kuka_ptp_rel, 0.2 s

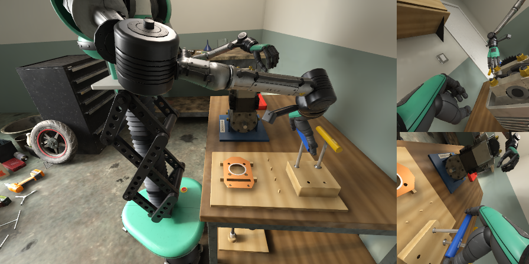R joints 58 49 -71 69 111 -52 -103, 569 -245 924, 42 1 -91, -8 100 -2, 96, tips 24 -12 121, 22 116 120, 4 117 125, -15 130 111, -33 115 94. L joints 18 24 0 93 85 -66 -60, 534 166 1041, 32 -49 -81, -42 69 -59, 16, tips 15 -31 124, 21 -62 125, 4 -62 125, -12 -63 122, -28 -65 109. Torso joints 377. Base. Camera 313 -736 1242, -11 85 -51, 99 9 -6

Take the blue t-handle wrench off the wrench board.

R: PTP_REL {A1 0.48, A2 0.75, A3 0.17, A4 1.24, A5 -0.32, A6 -0.38, A7 1.02}
L: PTP_REL {A1 -0.17, A2 0.04, A3 0.06, A4 0.28, A5 -0.01, A6 0.02, A7 0.09}
L: GRIP(16.2)
